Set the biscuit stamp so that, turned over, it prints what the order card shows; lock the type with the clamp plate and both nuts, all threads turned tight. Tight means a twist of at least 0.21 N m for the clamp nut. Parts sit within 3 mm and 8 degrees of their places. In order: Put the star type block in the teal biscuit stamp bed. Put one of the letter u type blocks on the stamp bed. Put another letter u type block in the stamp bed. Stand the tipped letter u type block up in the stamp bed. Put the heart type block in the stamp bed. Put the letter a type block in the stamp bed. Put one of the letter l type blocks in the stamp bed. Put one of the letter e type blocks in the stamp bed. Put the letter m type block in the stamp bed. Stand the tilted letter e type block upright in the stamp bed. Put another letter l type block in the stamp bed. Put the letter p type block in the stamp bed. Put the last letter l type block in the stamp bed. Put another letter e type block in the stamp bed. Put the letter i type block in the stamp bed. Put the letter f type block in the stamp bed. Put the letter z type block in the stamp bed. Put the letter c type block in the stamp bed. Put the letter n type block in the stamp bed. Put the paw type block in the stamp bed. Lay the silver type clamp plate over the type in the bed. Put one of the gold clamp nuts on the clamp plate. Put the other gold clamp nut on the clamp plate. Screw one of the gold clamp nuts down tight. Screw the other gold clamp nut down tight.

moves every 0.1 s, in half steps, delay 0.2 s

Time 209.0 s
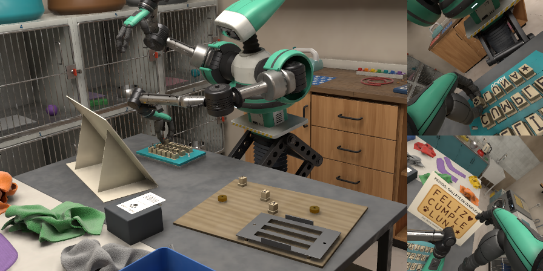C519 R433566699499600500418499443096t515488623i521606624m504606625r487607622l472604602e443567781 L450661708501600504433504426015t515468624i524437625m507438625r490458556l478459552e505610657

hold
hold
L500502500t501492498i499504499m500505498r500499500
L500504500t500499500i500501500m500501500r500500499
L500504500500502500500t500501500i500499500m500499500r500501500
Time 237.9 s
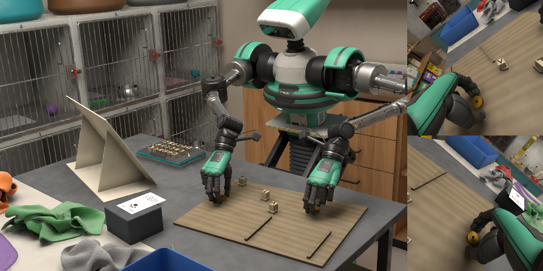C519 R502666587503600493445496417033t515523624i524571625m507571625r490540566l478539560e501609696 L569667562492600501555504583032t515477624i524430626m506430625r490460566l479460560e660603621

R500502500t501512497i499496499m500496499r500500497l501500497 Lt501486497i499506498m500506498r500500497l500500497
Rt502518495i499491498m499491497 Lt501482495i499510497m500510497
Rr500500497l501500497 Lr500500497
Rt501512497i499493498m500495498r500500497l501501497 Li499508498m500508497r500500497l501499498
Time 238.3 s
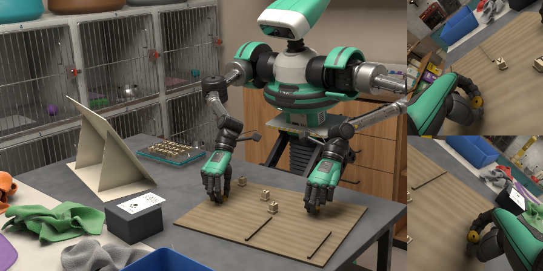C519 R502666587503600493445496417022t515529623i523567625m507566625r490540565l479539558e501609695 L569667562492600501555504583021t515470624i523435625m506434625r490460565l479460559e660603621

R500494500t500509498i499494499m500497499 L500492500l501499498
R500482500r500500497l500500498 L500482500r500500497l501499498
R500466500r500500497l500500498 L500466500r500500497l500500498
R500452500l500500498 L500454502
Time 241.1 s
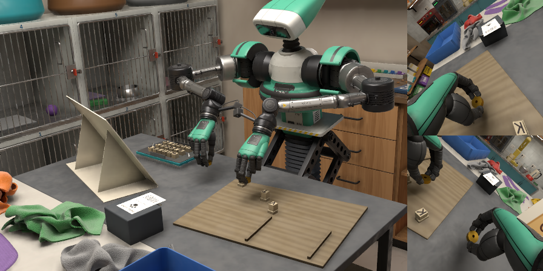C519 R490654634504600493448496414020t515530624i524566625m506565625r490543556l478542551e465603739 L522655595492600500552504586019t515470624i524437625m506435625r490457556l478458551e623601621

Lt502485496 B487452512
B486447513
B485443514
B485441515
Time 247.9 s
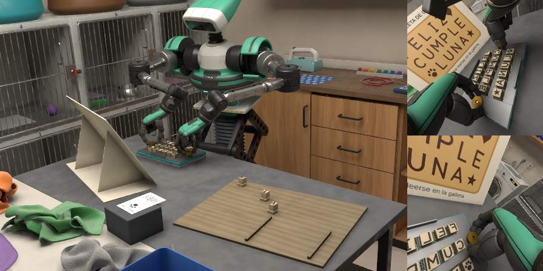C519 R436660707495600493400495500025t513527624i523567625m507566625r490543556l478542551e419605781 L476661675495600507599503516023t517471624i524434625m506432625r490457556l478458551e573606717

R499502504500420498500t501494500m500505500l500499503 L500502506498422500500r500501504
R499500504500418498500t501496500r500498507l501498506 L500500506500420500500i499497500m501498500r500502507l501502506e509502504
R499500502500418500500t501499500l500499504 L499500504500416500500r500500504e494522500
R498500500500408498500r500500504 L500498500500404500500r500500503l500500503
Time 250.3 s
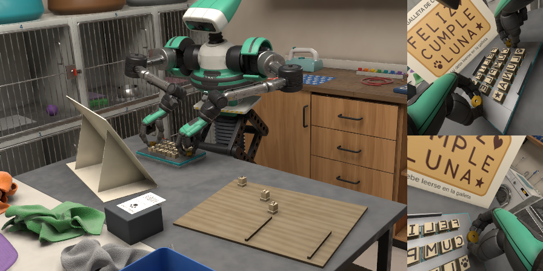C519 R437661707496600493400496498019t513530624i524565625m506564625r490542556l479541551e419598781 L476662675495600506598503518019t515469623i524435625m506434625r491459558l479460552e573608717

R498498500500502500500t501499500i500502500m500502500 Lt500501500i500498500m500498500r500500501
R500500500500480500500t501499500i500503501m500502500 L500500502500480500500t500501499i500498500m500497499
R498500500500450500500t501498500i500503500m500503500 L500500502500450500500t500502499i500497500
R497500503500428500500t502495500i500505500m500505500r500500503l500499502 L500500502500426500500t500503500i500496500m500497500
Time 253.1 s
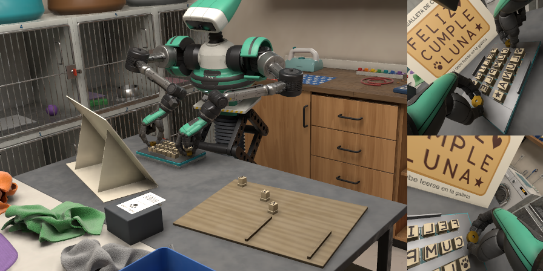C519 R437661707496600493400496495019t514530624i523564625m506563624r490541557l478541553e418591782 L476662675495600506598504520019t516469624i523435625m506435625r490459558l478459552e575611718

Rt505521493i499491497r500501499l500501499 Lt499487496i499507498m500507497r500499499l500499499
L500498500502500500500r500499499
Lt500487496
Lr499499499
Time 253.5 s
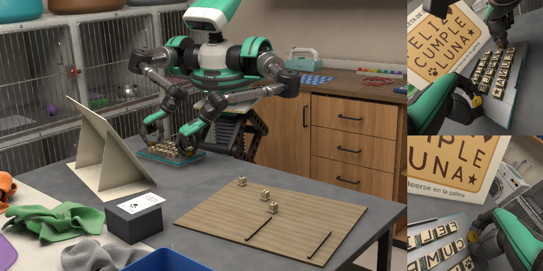C519 R437661707495600493400495503019t514530624i524564625m506563624r490542556l478542551e422593779 L476662675495600506599504513019t515469624i523435625m506435625r490458556l478458551e572612718

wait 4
R498498499500502500500t504514496i499494498m500495498r500501500 L500498500500502500500t500491498i499505499m500505499
Rt501503500i500499500m500499500r500501500 L500498500500504500500t500498500i500501500m500501500
R499500496t500499500i500501500m500501500r500499500 L500498500500502500500t500501500i500499500m500499500
R500500498500494500500t500499500i500502500m500501500r500499500 L500498500500492500500t500501500i500499500m500499500
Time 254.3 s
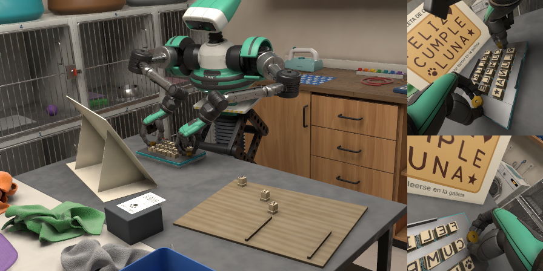C519 R437661707495600493400495504020t514529624i524565625m506564624r490543556l478542551e422593779 L476661675495600507599504512021t515470624i523435626m506434626r489457556l478458551e572612718

R498500500500464500500t501499500i500502500m500502500 L502500501500462500500t500502500i500498500m500498500
R497500503500432500500t501498500i500503500m500502500 L502500501500432498500t500502500i500497500m500497500e534476506
R497498503500414500500t501495500i500505500m500506500r500499502l500499501 L499500504500414500500t500506500i500494500m500494500r500501502l500501501e531482507
R497500505500408498500t501494500r500499504l501498505 L498498507500410500500r501503503l501502505e512514505
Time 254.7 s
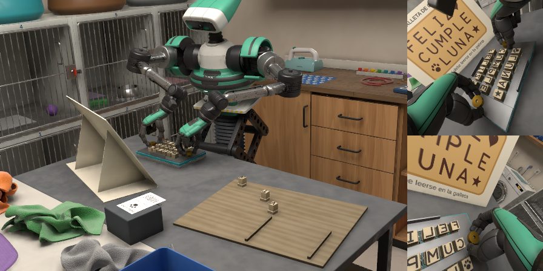C519 R437661706497600492402495481025t514527624i524567625m506566625r490542556l478542551e417591783 L476662675495600506594503535026t515472624i524431626m506431626r489457556l478458551e576610718

R499498502500406498500t501496500l500499503 L497498505500406500500m501498500r500502506l500501503e491544504
R499500502501398498500r500499506l501499505 L498500500500398500500t500502500i500500499r500501504l501501506
R498498500500392498500t500503500i500499500m501499500r500500507l501499505e442488571 L498498499498390500500t500497500i500503500m501503500r500500507l501501505
R496498501500396498500t500509500i500493500m501493500 L496498501498394500500t500494500i500509500m500508500
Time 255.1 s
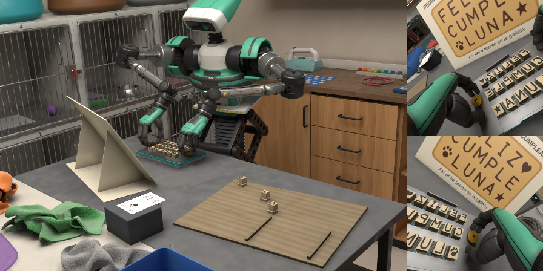C519 R437661707502600493434496425035t515522624i524571625m506571625r491540561l478540555e404588795 L476661675492600501554503584035t515478624i524428625m506428626r490460561l478460555e575615719

R496498501500408498500t500503500i500497500m500498500e469490547 L497500503500404498500i500510500m500506500
R496500501500422498500t501508498i499497499m500497499r499500499l500500499 L499502502501420498500t500495500i500506500m500506500
R498498499498450499500t500502500i499500500m500501500r499500500l500500501 L500502502501448498500t500496500i500501500m500505500
R498498499500478498500i500501501m500501501 Lt500496499i499503499m500503499
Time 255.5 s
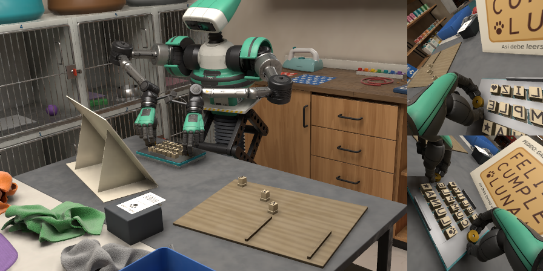C519 R436661708506600496494497400026t515528624i524568625m506568625r490541566l479539559e397586805 L475661675493600495490504599023t515472625i524435626m507434626r490460566l479461559e561618717

R500498500500496498500i500499500m500500501l500500501 Lt501488497i499508498m499507497r500500498l500500498
R502500500500512500500t501510497i500494498m500494498r500500498l500500498 L500500502500510500500t502480493i498512496m499511495r500500497
R502502501502542500500t502519494i499489497m500489496r500500497e502518491 L502500501500542500500t502480493m499511495l501500497
R502500501500574500500t502521493i499489497m499489496l501500497 L502500501500574500500t502479493i498513496m500512495r500500497
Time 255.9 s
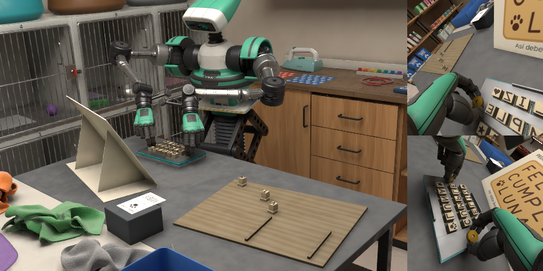C519 R436661707507600496503496400024t515529624i524568625m506568625r490540566l479539560e396587806 L475661675494600495481504598020t515470624i524436626m506435626r490460565l479461558e558619717

R504498499498596500500m499492498r500500497l501501497 L504500499500596500500t501480493r500500497l501499497
R505498497499610502500i498489497r500500497 L504500499500608500500t500479493
R503498497500610502500t504519493l500500498 L504500499500610500500r500500497l500500498e563476513
R503498497500604502500r500500497l500500498 L504500499500604500500t500480493l500500498
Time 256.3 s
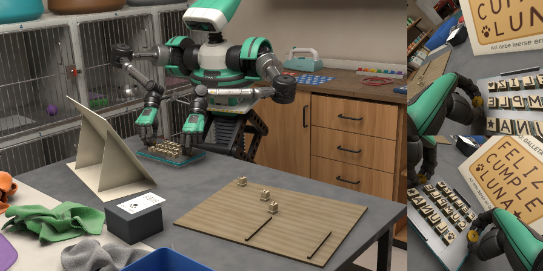C519 R436661707504600493445496417019t513531624i524565625m506564624r490540562l479540556e401589798 L475661675493600499541504591019t516469624i524436626m506435625r490460561l479460555e572617719

R501498496500598502500 L502498500500598502500t501481493r500499497l500500498
R501498496500596502500t505521493i499491498r500501497l500501498 L502500500500594502500
R501498496500594502500t505520494i499492498 L501498498500594502500t501483495i498511497m499511496l500500499
R501498496500572502500t502510497i499496499m500497499r500500499 L501498498500574502500t500492498i499505499m500505498
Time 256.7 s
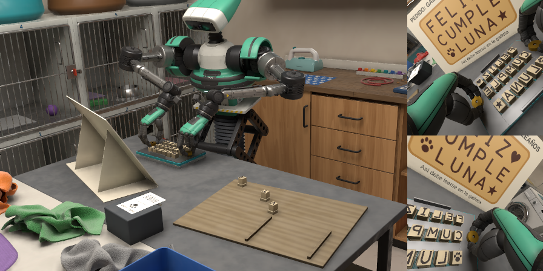C519 R437661707498600492404496471019t513530624i523564625m505563624r490540559l478540553e414592785 L476661675494600504590503544019t515469624i524437626m507435626r490459558l479460553e576615719

R500498498500540502500t501500500i500500499m500501500r500499501l500499501 L502498500500542502500t500500501i500500499m501500500r500501501l500500501
R500498498t501499500i500501500 Lt500501500i500499500m500499500
R500498498500500500500t501499500i500502500m500502500 L500500502500500500500t500501500i500499500m500498500
R500500500500476500500t501499500i500503500m500502500 L500500502502474500500t500502499i500499500
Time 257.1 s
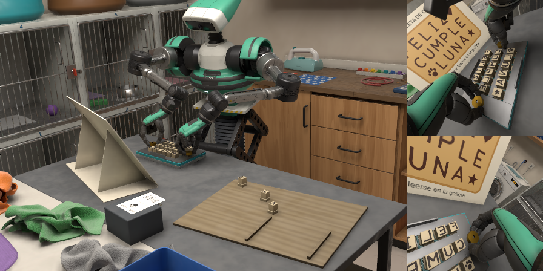C519 R437661707495600493400495504022t512528624i523565624m505565625r490540559l478540553e422595779 L476661675495600506599504511022t516471625i524434626m507433626r490460558l478460553e572616718

R498500500500442500500t501498500i500504500m500503500 L500500502502440500500t500503500i500497500m500497500e533482506
R497500503500416500500t502494500i500504500m500505500r500500503l501500502 L500500502500416500500t500506500i500493499m500494499r500500503l500500502e535490509
R497498505500406498500m501505500l500500503 L499498504500406500500i499493499r500500504l500501504e517520510
R499500504501402498500r500500503l500500503e432476563 L497498505500402500500m500498499r500501503e494546510
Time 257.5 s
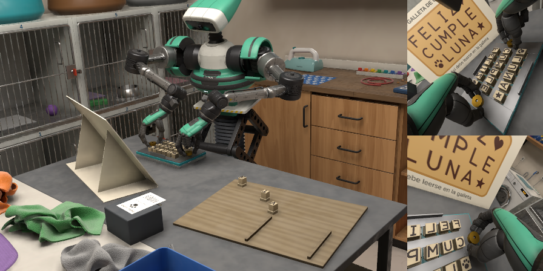C519 R436661706497600492404495471029t513525624i523569625m505568625r490540560l478540554e414591785 L476662675494600505590503544029t515474624i524430626m507430626r490460559l478460554e577614719

R497500503501396498500i500501501r500500502l500500503 L499498502500396500500t500502500i500499500r500500502l501501504
R496498501500390498500t501501501m500500501r500500504l501499503 L498498500500390500500t500499500i500500501r500499504
R497498503500394498500t501507501i500495501m500494501 L496498501498392500500t500495500i500506500m500506500
R496498501500404498500t501511500i500495500m500490500e465494550 L495500503500402498500t500493500i500511500m500511500
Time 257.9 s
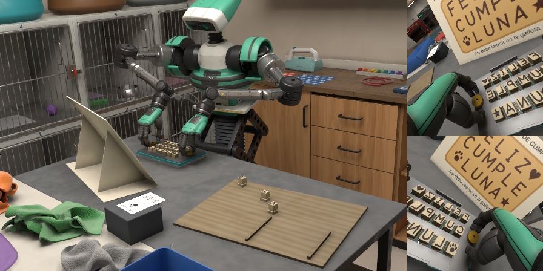C519 R436661707503600494447497415035t514521624i523571625m506572625r490540564l478539558e401588798 L476661675492600500540503592036t515477624i524426625m507427625r491460563l479461559e572621720

R498498500500416498500t500506500i500494500m500494500e481488532 L496500501500414498500t500496500i500511500
R498498499498444499500t500505500i500498500m500500499 L500500500501444498500t500497500i500505500m500505500
Rt500504499i500495499m500497499 L500500502501474498500m500502499
R500498500500496498500t501513495i499492497m500493497r500501498l500501498 Lt501488497i499503499m499505498r499500498l500499499
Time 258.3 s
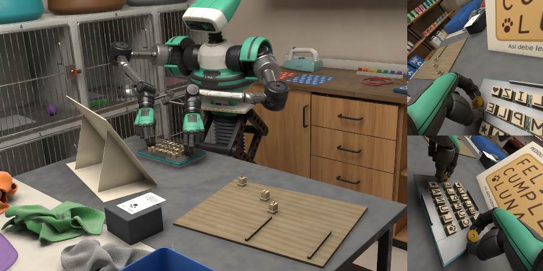C519 R436661707506600496501496400023t515529625i524567626m506566626r490540566l479539559e396587805 L475661675493600494483505599022t515473624i524436626m507435626r491460566l479461559e558625718

R502498500500508498500t502521492i498488496m499489496r500500497l501500497 L501500504500508500500t501484495i499506498m499508497r499500497l500500497
R504498501502538500500i498488496l501500497e500520494 L502500501500538500500l501500497
R504498501500572500500t503521493r500500497l501501497 L504500501500570500500t501486496i499508498m500510497r500500497l501500497
R504498501500596502500r500500497l501500498 L504500501500594500500t500485496i499509498m500511496r500500497
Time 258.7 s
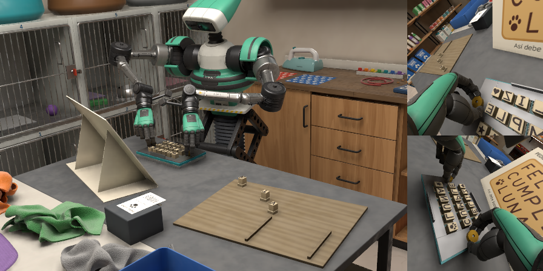C519 R436661707506600496494497400019t514531624i523566625m506564625r490540563l479539557e396588805 L475661675494600495490504599019t516470624i524436625m506435626r490460563l479461557e560624719

R504498499499608502500i499488497l500500498 L504500501500608500500t500483495i499510497l500500498
R503498497499610502500r500500497l500500498 L504500499500612500500t500481494i498511497m499512495r500500497l500500498
R503496497499606502500 L504500499500606502500t499481493i498511496l500499498e545472505
R503498497500602502500r500501497l500501498 L502500500500600502500t499482494r500499497l500499498
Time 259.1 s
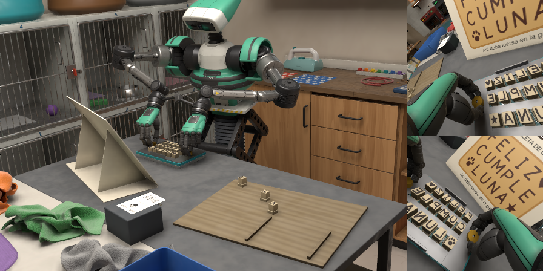C519 R436661707503600492431496427019t514531624i524565625m505563624r490540560l479539554e403590795 L475661675493600500557503582018t517469624i524436626m506435626r490460560l479461554e574622720

R501498496500600502500 L503500497500598502500l500499498
R501498496500598502500t505519494i498491497m500493497 L501498498500598502500t499484495i498509497m500511496
R501496496500574502500t503509498i499496499m500497499r500500501 L501498498500574502500t500493498i499504499m500505498l501500500
R499498496500540502500t501500500i500501500m500501500l500499501 L501498498500538502500t500501500i500500501m500499500r500501501l500500501
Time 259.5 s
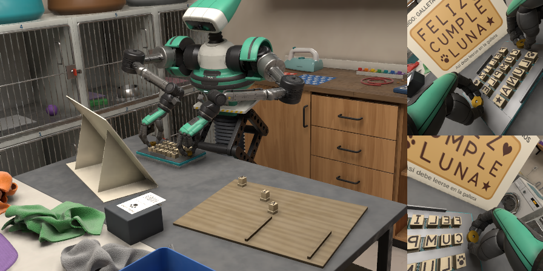C519 R437661707497600492401496487019t513530624i524564625m505563624r490541557l479540552e417594782 L476661675495600505596503528018t516469624i524436625m505435626r490459558l478460552e574619720

R500498498500512502500t501499500 L502498500i500499500
R500498500500498502500t501499500i500502500m500501500l500500501 L502500500500498500500t499501500i500499500m500498500
R500498500500470500500t501499500i500503500m500502500 L500500502502470500500t499502500i500498499m500498500
R498500500500436500500t501497500i500504500m500504500 L500500502502436500500t499504500i500497500m500497500
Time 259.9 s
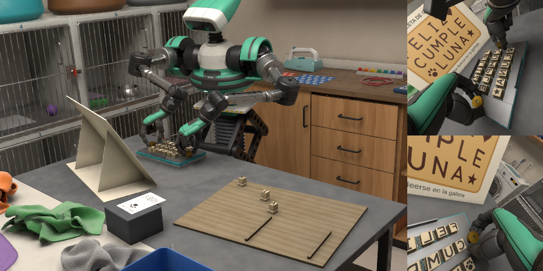C519 R437661707495600493400495504023t512528624i524566625m505565625r490540559l478540553e422596779 L476661675495600506599504513022t517471624i524434626m505433626r490460558l478460553e571620719

R497500503500410500500t502493500i500505500m500507500r500500502l500500502 L499500504500410500500t499507500i500494499m500495499r500500502l500500502e534502510
R497500505500400498500t502494500m501505500r500500504e425470563 L499498504500400500500i499494499m501496499e511524512
R497498505501394498500t502497500 L497498505500394500500r500499505l501501505
R497498503501390498500l500500502 L497498503500388500500i500499500r500500504
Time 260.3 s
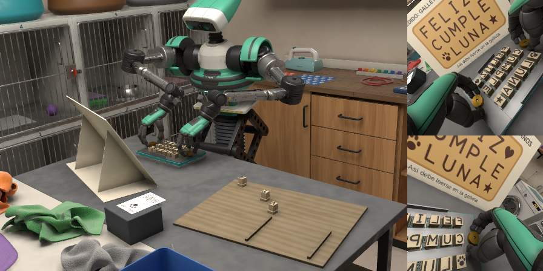C519 R437661707499600492413495452034t514522624i524571625m505571625r490540561l478540555e410591788 L476662675493600503579503562034t516477624i524428625m505428625r490460560l478460554e576621721

R497500503500388498500t500505500i500496500m500497500r500500504l501499504 L496498501500386500500t499496500i500502500m500503500r500500505l501501504
R496498501500394498500t500508500i500495500m500492500l501499504 L496498501500392500500t500490500i500508500m500509500
R496500501500400498500t500505500i500495500m500490500e476478541 L496498501500400498500i500511500m500510500
R496498499497426497500t500504500i500495500m500496500e493468520 L499500502500426498500t500497500m500505500
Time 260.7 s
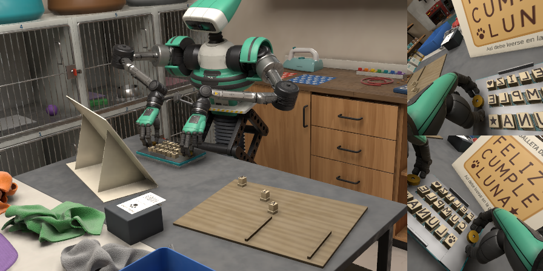C519 R436661708504600495470497405029t515525624i524569625m506569625r491540565l479539559e398590803 L475661675492600497514504599029t515474624i523429625m506431625r490460565l479461559e566626720

R498496499497462497500t500504500i500499500m500502500 L499500502500460498500t500502500i500503500m500499500
Lt501494499i500499500m500503499
R502498500500502500500t500503499i499496499m500497499 L500500502501500498500t502485496i499502499m500507497r500500497l500499498
R502500500500526500500t501510497i499491498m500491498r500500498l500500498 L502500501501526498500t501487497i499504499l501500497
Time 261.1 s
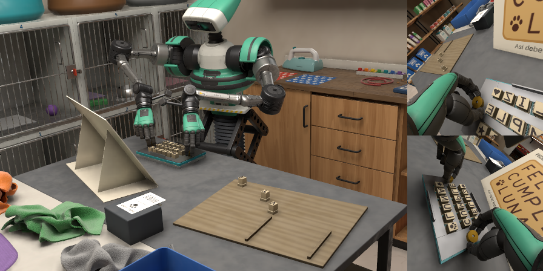C519 R436661707507600496504496400023t515529625i524567626m506568625r490540566l479539559e397585805 L475661675494600494480505598023t515472624i524435625m506434625r490460566l479461559e556628720

R502500500502560500500t502518493i498487496m500487496r500500497e510504483 L502500500500560500500t501487496i499507498m500508497r500500497
R502498501500586502500t503521493i498487496l501500497 L504498499500586500500t501487496m500509497r500500497l501500498
R504498499500602502500t503521493i498487496m499489496r500500497 L504498499500602500500t500484495i499507498r500500497l500500498
R504498499499610502500m499490496r500500497l501501497 L504500499500612500500t500482494i499508497m499510496l500500498
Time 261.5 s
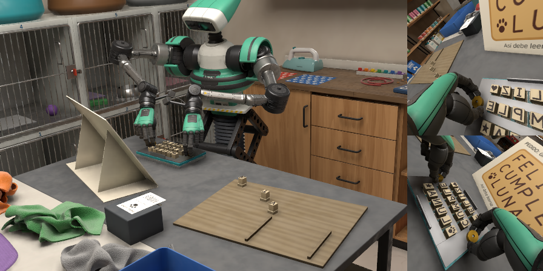C519 R436661707506600495470497405019t514531624i524565625m507564625r491540564l479539557e399586802 L475662675493600497514504599020t516470624i524435625m506435625r490460562l479461556e565627720

R504498499499612502500 L502498500500612502500t500480493i499509497m499511496r500500497l500500498e555472506
R503498497500606502500r499500497l500500498 L502498500500606502500l500499498
R503498495500604502500t504521493i498489497m500492497r499500497l500500498 L501498498500602502500i498510497r500499497l500499498
R501498496500602502500 L501498498500602502500m500512495l500499498
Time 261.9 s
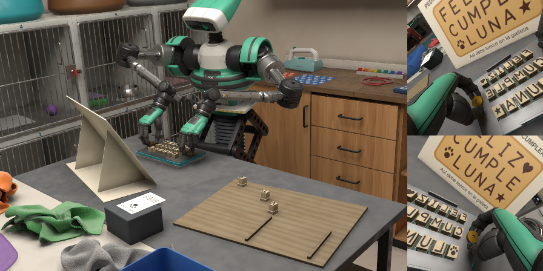C519 R436661707500600492413496451019t513530624i524564625m506563625r490540560l479540554e410588789 L476662675494600503578503563019t516469624i524435625m506435625r490460559l479460554e576622721

R501498498500582502500 L500498498501582504500e466498488
R501498498502544501500t506520494i499491497r500501498l500501499 L500498500501544504500t499482494r499499499l500499499
Rt506519494m500492497 L500496500500514502500
R500498498500502500500t507518494l500501499 Lt498488496i499506498m500508497r500499499l500499499
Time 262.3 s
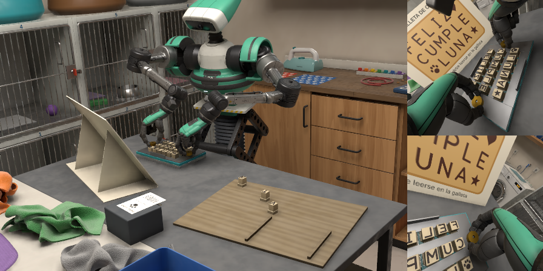C519 R437661707495600493400495502019t512530624i524564625m506563625r490540558l479540553e422592780 L476662675495600506599504514019t516469624i523435625m506435625r490459557l479459552e571622720

Rr500501499l500501499 Lt499487496m500509497r500499499
Ri498491497m500493497 Lt499488496r500498499
Rt504513496i499493498m500494498 Lt499490497i500504499m500507498r500499500
R500498498500502500500t501505499i500498499m500498499 L500498500500502500500t500497499i500502500m500502499r500501500
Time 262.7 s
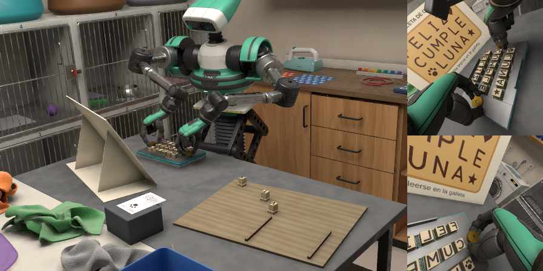C519 R437661707495600494400495503019t514530624i524564625m506563625r490541557l478541551e422592779 L476662675495600507599504513020t515470624i523435625m506435625r490458556l478458551e571622720

Rt500499500i500501500m500501500r500499500l500499501 L500498500500504500500t500501500i500499500m500499500
Rt500499500 L500500500500502500500t500501500r500501500
R500498498500492500500t500499500i500502500m500502500 L500500500500492500500t500502500i500498500m500498500
R500500498500458498500t501498500i500503500m500502500 L502500501500458498500t500502500i500498500m500498500
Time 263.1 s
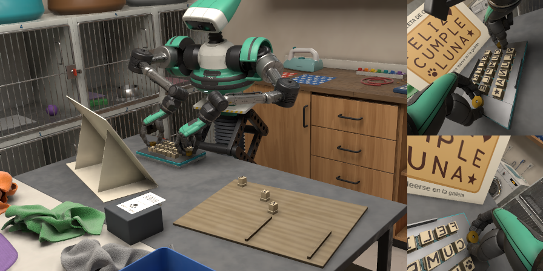C519 R437661707495600493400495504023t513528624i524565625m506565625r490541557l478541552e423592779 L476661675495600507599504512023t515472624i524434625m506433626r490459556l478458551e570622719

R498500500500424498500t501495500i500505500m500506500r500500502l501500501 L501500504501424498500t500506500i500495500m500495500r500500502l500501501e536504511
R497500505500400500500t502493500i500505500m500507500r500500504l501498503e426466558 L500500506500402500500i500494500r500501504l500501503e523532519
R497498505500392500500t501496500r500499504l501499505 L497500505500392500500i500495500r499499505l501503504e495554520
R497498503501388498500m500502500r500500506 L499498502500386500500i500498500r500501506l501501505
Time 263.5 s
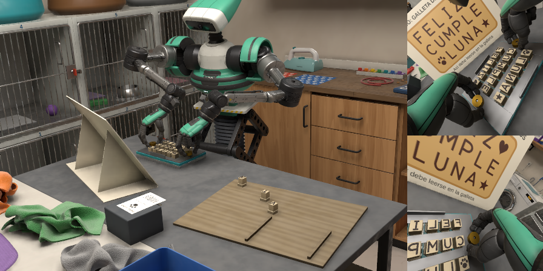C519 R437661707498600492408495461032t514523624i524570625m506570625r490540559l479540553e413588786 L476662675494600504585503553032t515476624i524429625m506429626r490459558l478459552e575624721

R497500503501386498500t501502500i499499500m500499500r500500504l500500503 L498498500500384500500t500500501i500499500m500501499l501501506
R497500503500392498500t501507500i499495500m500493500r500500504l500500503 L496498501498390500500t500494500i500506500m500506499r500501505
R496498501500404498500t501510500m500489500e462494553 L496500501500402498500t500490500i500511500m500505500
R496498501500414498500t500504500i500495500m500494500e480486534 L499500502500414498500t500495500i500511500m500504500
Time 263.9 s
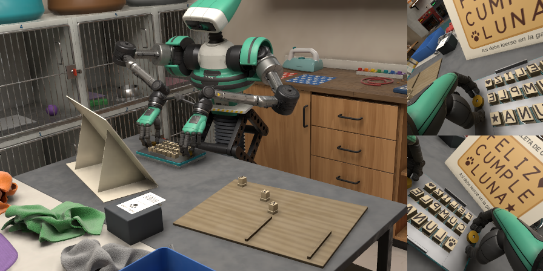C519 R436661707504600494461496408032t515524624i524570625m506571626r490540564l479539558e400586800 L475661675492600498524504597033t515477625i524428625m506430625r490460564l479461559e567631723

R498496499498440499500t500503500i501500500m500500499 L500500502500440498500t500496500i500504500m500504500
R500498498497472497500i500498499m500497498 L500500502500470498500t500502500i499499500m500505500
R500498500500494498500t501511497i499494498m500493497r500501498l500500499 L500500502501492498500t500497499i499502499m500501499
R500498500502504500500t502519494i498490497m499489496r500500497l501500497 L500500502502504500500t501488497i499507498m500504498r500500498l500500498
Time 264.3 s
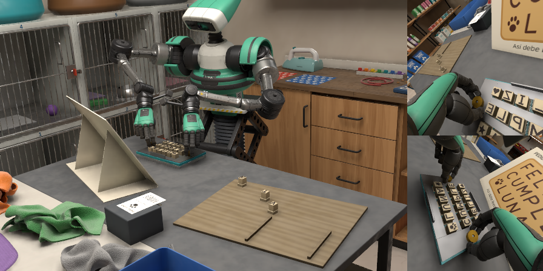C519 R436661707507600496503496400023t515529624i524567625m506566625r490540566l479539559e397585805 L475661675494600494481505598023t515472625i524435625m506435626r490460566l479461559e555633722

R502500501502530500500t501516495i499492498m499491497e499516496 L502500501502532500500t502482495i499510498m500507497r500500497
R502500501500564500500t501513496r500500497e503526487 L502500501500562500500t501485496l501500497
R502498501498588500500t501514496r500500497l501500498 L504500499500586500500t501484495m500508497r500500497
R504500499500604502500t502516495i499491498m500491497l500500498 L504500499500602500500t501482494i498510497m499509497r500500497l501499497
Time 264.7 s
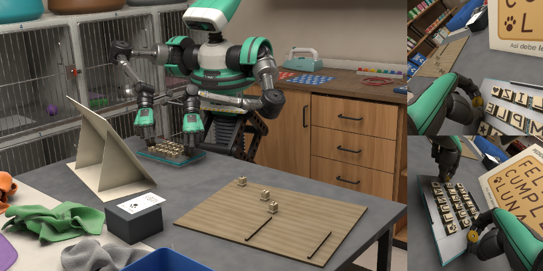C519 R436661707506600495483497401019t515531624i524566625m506564625r490540562l479539557e397587804 L475661675493600496501504600019t516470624i524436625m506435625r490460564l479461557e560633722

R503500497500612502500t502518494i498490498m500490497r500500497l500500498 L504500499500612500500t501480493i498511496m499510496
R503498497500614502500t502520493l500500498 L504500499500616502500i498512496r500500497l500500498
R503500497500612502500r500501497l500501498 L503500497500614502500l500500498e528470495
R503500497501610504500t503521492l500501498 L501500498500610502500r500499497l500500498
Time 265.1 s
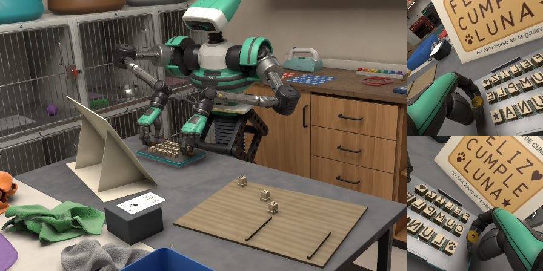C519 R436661707502600492421496438019t514530624i523564625m506562625r491540559l479539554e406589792 L475662675493600502568503574019t516469624i524436625m505435625r490460560l479460554e573629723

R501500498501606504500t503517495i499493498m500493497e590518433 L501498498500604502500t500485495i498510497m500508497r500500498
R501498498500574502500t502507498i500498499m500497499r500500501l500499500 L501498498500572502500t500494498i499504499m500503499r500500501l501500500
R500498498500536500500t501500500i500501500m500501500r500499501l500499501 L500498498500536502500t500501500i500499500m500499500l500500501
R500498498500508500500t501499500i500501500m500501500 Lt500501500i500499500
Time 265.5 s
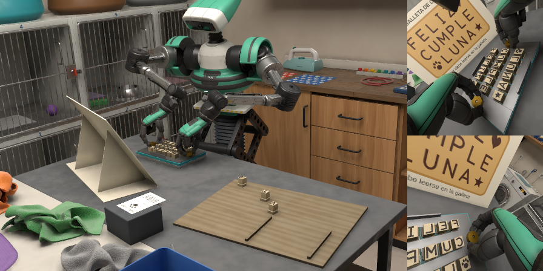C519 R437661707495600493400495501020t513530624i523564625m506563625r491541557l479540552e421592780 L476662675495600507599503516019t516470624i524436625m505435625r490460558l479460553e569626721

R500500498500494500500t501498500i500502500m500501500 L500498500500494500500t500501500i500498500m500498500l500500501
R500500498500460500500t501498500i500503500m500502500 L502500501500460500500t500502500i500498500m500498500
R498500500500422500500t501496500i500505500m500506500r500500501l501500501 L501502504500422500500t500505500i500494500m500495500r500500501e536518518
R497498505500398500500t501495500i500505500m500508499r500500503l500500502 L500500506500400500500t499506500i500494500r500500502l500500502e522536523
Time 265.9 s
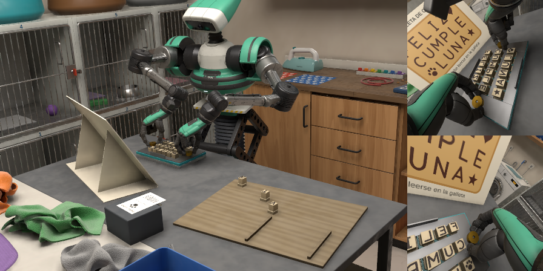C519 R437661706496600493400495495025t514527624i523567625m506566626r491540558l478539553e420592780 L476662675495600506598503522024t516472624i524433626m505432625r490460560l478460554e570626721

R498498507501392498500r500500503 L497496505500390500500m501497500r500499503l500500503
R497500505501388498500m501502500l500500504 L497498503500386500500r500500504l500500503
R496500501500386498500t501501500m501501500r499501505l501499504 L496500501498384500500t500499500i500502499m501500500r500500504l501501504
R496500501500392498500t501507500i500494500m501494500l501500504 L496500501498392500500t500495500i500508499m500506500
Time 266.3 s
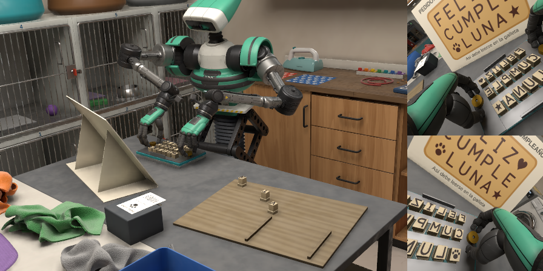C519 R437661707501600493429496429036t514522624i523572625m506573625r491540561l478539556e405587794 L476662675492600502558503581035t515477624i524427626m506428625r490460563l478460557e572632724

R496498501500402498500t500510500i500490500m500489500l500500502e462494553 L498498500500404498500t500493500i500509500m500508500
R496498501500414498500t500503500i500499500m500498500r500500501e480486534 L499500502501414498500t500495499i499502500m500503499
R498498499498440499500t501509498i499497499m499497499r500500498l500500498 L499500502501440498500t500499500i500501500m500502500
R498498499498472499500t502515495i499493497m499495497r500500497 L499498502500470498500t500499500i500502500m500502500
